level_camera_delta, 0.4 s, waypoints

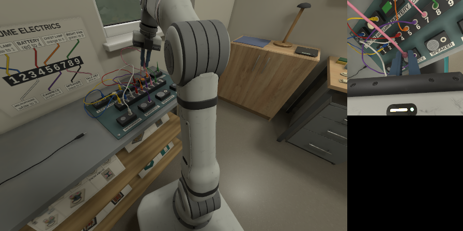R -135 248 580, -27 96 -3, 92 26 29, 11. Base. Camera 1245, 0 71 70, 100 0 0

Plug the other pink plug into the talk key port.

R622515578534465500489 B500500500
